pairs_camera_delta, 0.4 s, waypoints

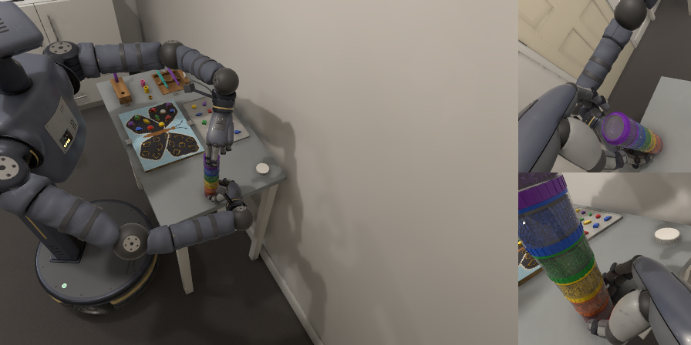R -155 66 1188, -74 5 67, 47 -67 57, 40, tips 15 16 124, 24 73 125, 6 70 125, -10 43 56, -22 42 51. L -137 -58 1033, -11 60 79, 8 -79 61, 61, tips 19 -8 125, 24 -85 126, 6 -83 125, -10 -42 57, -22 -41 52. Base. Camera 1021, 11 -60 -79

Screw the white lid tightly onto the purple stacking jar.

R: position x=-2 y=+5 z=-1 rotation rx=-2.5 ry=+12.5 rz=+16.5 grip=-15 thumb thumb_x=+2 thumb_y=+42 thumb_z=-15 index index_x=-3 index_y=-23 index_z=-8 middle middle_x=+0 middle_y=-20 middle_z=-8 ring ring_x=+0 ring_y=-1 ring_z=+0 little little_x=+0 little_y=+0 little_z=+0 | L: position x=+71 y=-42 z=+20 rotation rx=+3.0 ry=-16.1 rz=-21.4 grip=+15 thumb thumb_x=-4 thumb_y=+7 thumb_z=+0 index index_x=+0 index_y=-7 index_z=+0 middle middle_x=+1 middle_y=-10 middle_z=+0 ring ring_x=+0 ring_y=+1 ring_z=+6 little little_x=+1 little_y=+1 little_z=+5 | base forward=+0 left=+0 turn_left=+0.0
